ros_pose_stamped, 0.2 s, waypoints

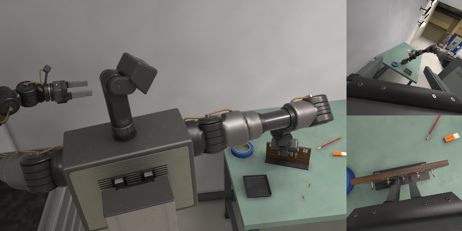R 356 -708 75, 31 -38 -87, -56 -81 16, 22. L 442 109 570, 12 -98 -17, -98 -15 16, 110. Camera -768 -19 1212, 81 -13 -57, -22 -97 -10
right_pose: {position: {x: 0.3557, y: -0.7084, z: 0.0752}, orientation: {x: 0.930, y: -0.268, z: 0.208, w: 0.144}}
right_gripper: {position: 0.0223}
left_pose: {position: {x: 0.4425, y: 0.1093, z: 0.5695}, orientation: {x: 0.614, y: -0.458, z: 0.447, w: 0.463}}
left_gripper: {position: 0.1100}

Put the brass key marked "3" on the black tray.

right_pose: {position: {x: 0.3550, y: -0.7083, z: 0.0760}, orientation: {x: 0.931, y: -0.264, z: 0.209, w: 0.143}}
right_gripper: {position: 0.0193}
left_pose: {position: {x: 0.4421, y: 0.1097, z: 0.5696}, orientation: {x: 0.614, y: -0.458, z: 0.447, w: 0.463}}
